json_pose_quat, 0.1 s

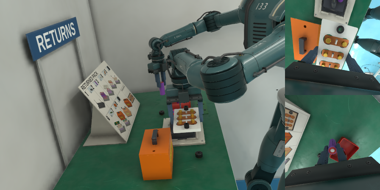R 505 -409 114, 0 -1 -100, -70 -71 0, 25. L 386 129 158, 0 -1 -100, -100 1 0, 84. Base. Camera 366 1053 593, 16 -93 -34, -98 -11 -15
{"right": {"position": [0.505, -0.409, 0.114], "rotation": [0.003, 0.925, -0.379, 0.003], "gripper": 0.025}, "left": {"position": [0.386, 0.129, 0.158], "rotation": [0.002, 0.704, -0.711, 0.003], "gripper": 0.084}, "base": [0.000, 0.000, 0.000]}

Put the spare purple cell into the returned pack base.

{"right": {"position": [0.487, -0.365, 0.136], "rotation": [0.001, 0.925, -0.379, 0.001], "gripper": 0.017}, "left": {"position": [0.386, 0.129, 0.159], "gripper": 0.074}}
